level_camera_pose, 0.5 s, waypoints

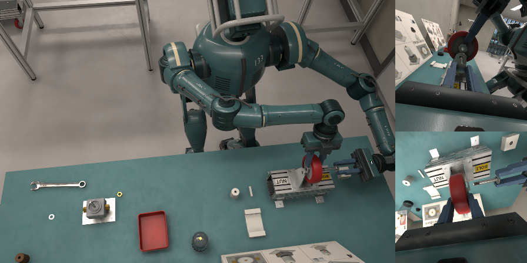R 406 975 413, 3 94 -34, 99 1 11, 32. L 514 1034 415, -99 -2 -13, -13 1 99, 22. Base. Camera 1204, 2 88 47, 100 -2 0
R601744353503594466599501511032 L629759354401498487487501599022 B500500500

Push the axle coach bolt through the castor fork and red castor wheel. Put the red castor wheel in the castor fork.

R602745353504594466599500512000 L628759354401498487487500599000
